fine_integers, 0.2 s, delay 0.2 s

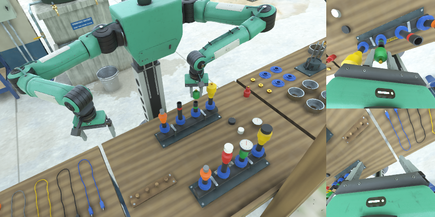R 490 -462 322, 1 1 -100, -41 -91 -1, 108. L 430 50 228, -1 0 -100, -53 -85 0, 35. Base. Camera 1093 -414 983, -64 26 -72, 48 87 -11
49026,-46219,32170,-30617,6647,-61,10807,43006,4979,22789,30167,-8679,-138,3480,0,0,0

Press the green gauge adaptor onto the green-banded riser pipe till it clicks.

49015,-46229,32173,-30621,6648,-65,10806,43073,4759,21024,30166,-8684,-137,2527,5,-4,-1
